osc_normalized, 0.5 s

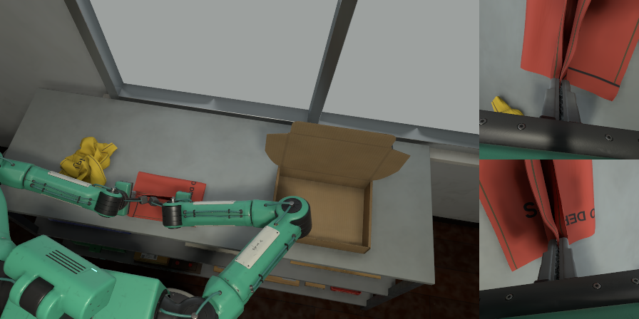R 492 -91 65, 50 0 -87, 87 -1 50, 2. L 493 116 69, 50 -1 -87, -87 1 -50, 2. Base. Camera 5 -367 1457, 45 8 -89, 17 -98 0

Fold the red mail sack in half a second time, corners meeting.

[-0.112, -0.038, -0.137, -0.008, -0.076, 0.015, 1.00, -0.124, -0.026, -0.147, 0.000, -0.076, 0.026, 1.00, 0.000, 0.000, 0.000]
